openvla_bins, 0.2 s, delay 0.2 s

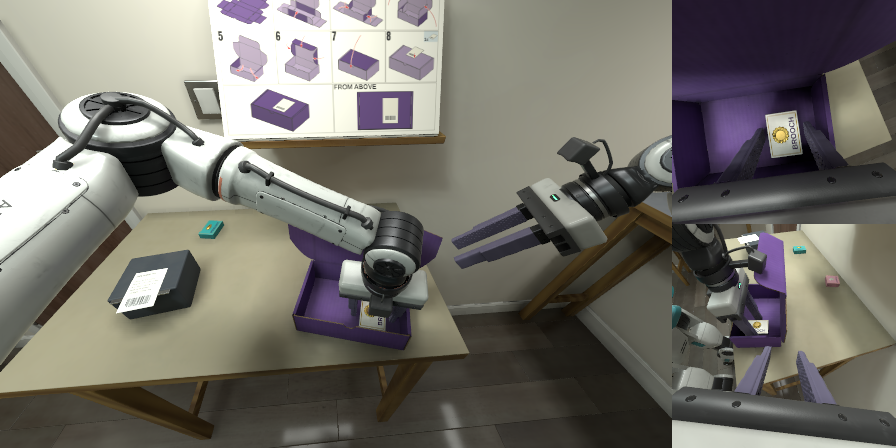R 238 51 422, -65 48 59, 31 -54 78, 45. L 77 182 465, 4 62 79, 98 12 -14, 68. Base. Camera 458, 0 -76 -65

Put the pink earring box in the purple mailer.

128 128 128 128 128 128 89 116 106 113 132 128 128 135 128 128 128
